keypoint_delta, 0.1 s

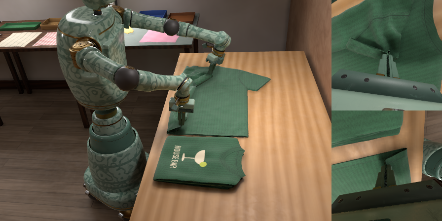R -17 943 1293, -9 100 2, -98 -9 16, 3. L 167 944 1761, -33 94 6, 67 19 72, 4. Base. Camera 993, -5 56 83, 100 10 0

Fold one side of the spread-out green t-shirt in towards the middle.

R501499492481500504490498502 L500500500503501503497500497 B500500500
